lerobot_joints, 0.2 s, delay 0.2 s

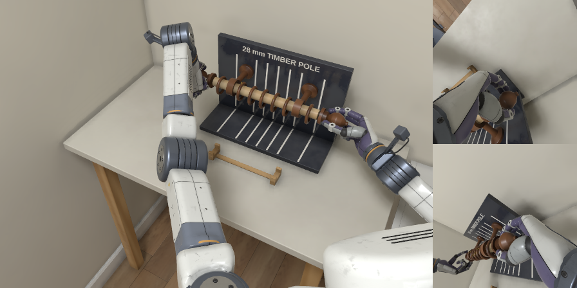R joints 61 13 -65 80 16 -18 135, 681 153 180, 13 99 0, 99 -13 -7, 30, tips 15 24 124, 24 69 125, 6 69 126, -10 40 66, -22 39 59. L joints 81 36 -14 34 32 -97 151, 729 547 181, 84 -12 -52, 52 -7 85, 42, tips 15 -17 124, 24 -74 125, 6 -75 125, -10 -40 65, -22 -39 59. Torso joints 637. Base. Camera -138 130 866, 65 28 -71, 38 -93 -2
{"right_j1.pos": 61.1, "right_j2.pos": 13.0, "right_j3.pos": -64.8, "right_j4.pos": 80.2, "right_j5.pos": 15.7, "right_j6.pos": -18.0, "right_j7.pos": 135.4, "right_grip.pos": 31, "right_thumb_x.pos": 14.8, "right_thumb_y.pos": 24.4, "right_thumb_z.pos": 124.2, "right_index_x.pos": 23.7, "right_index_y.pos": 69.5, "right_index_z.pos": 125.1, "right_middle_x.pos": 6.0, "right_middle_y.pos": 69.3, "right_middle_z.pos": 125.5, "right_ring_x.pos": -9.6, "right_ring_y.pos": 40.2, "right_ring_z.pos": 65.8, "right_little_x.pos": -21.6, "right_little_y.pos": 38.9, "right_little_z.pos": 59.1, "left_j1.pos": 81.0, "left_j2.pos": 35.6, "left_j3.pos": -13.7, "left_j4.pos": 34.4, "left_j5.pos": 32.4, "left_j6.pos": -96.8, "left_j7.pos": 151.1, "left_grip.pos": 44, "left_thumb_x.pos": 14.6, "left_thumb_y.pos": -17.5, "left_thumb_z.pos": 124.3, "left_index_x.pos": 24.0, "left_index_y.pos": -74.4, "left_index_z.pos": 125.2, "left_middle_x.pos": 5.9, "left_middle_y.pos": -75.2, "left_middle_z.pos": 125.0, "left_ring_x.pos": -10.0, "left_ring_y.pos": -39.9, "left_ring_z.pos": 65.4, "left_little_x.pos": -21.5, "left_little_y.pos": -39.5, "left_little_z.pos": 58.8, "t1.pos": 636.6, "forward.pos": 0.0, "left.pos": 0.0, "turn_left.pos": 0.0}

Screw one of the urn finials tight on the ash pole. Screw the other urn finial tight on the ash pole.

{"right_j1.pos": 67.9, "right_j2.pos": 14.9, "right_j3.pos": -70.1, "right_j4.pos": 81.2, "right_j5.pos": 34.7, "right_j6.pos": -25.4, "right_j7.pos": 138.7, "right_grip.pos": 9, "right_thumb_x.pos": 16.7, "right_thumb_y.pos": 45.8, "right_thumb_z.pos": 118.4, "right_index_x.pos": 22.8, "right_index_y.pos": 59.1, "right_index_z.pos": 123.2, "right_middle_x.pos": 6.0, "right_middle_y.pos": 57.4, "right_middle_z.pos": 122.0, "right_ring_x.pos": -9.6, "right_ring_y.pos": 40.2, "right_ring_z.pos": 63.8, "right_little_x.pos": -20.6, "right_little_y.pos": 39.9, "right_little_z.pos": 57.1, "left_j1.pos": 62.5, "left_j2.pos": 39.1, "left_j3.pos": -1.9, "left_j4.pos": 57.0, "left_j5.pos": 40.5, "left_j6.pos": -89.0, "left_j7.pos": 154.8, "left_grip.pos": 17, "left_thumb_x.pos": 16.2, "left_thumb_y.pos": -40.4, "left_thumb_z.pos": 119.3, "left_index_x.pos": 23.1, "left_index_y.pos": -62.5, "left_index_z.pos": 123.3, "left_middle_x.pos": 5.9, "left_middle_y.pos": -64.1, "left_middle_z.pos": 122.0, "left_ring_x.pos": -10.0, "left_ring_y.pos": -40.1, "left_ring_z.pos": 63.1, "left_little_x.pos": -21.0, "left_little_y.pos": -39.5, "left_little_z.pos": 57.5, "t1.pos": 636.6, "forward.pos": 0.0, "left.pos": 0.0, "turn_left.pos": 0.0}
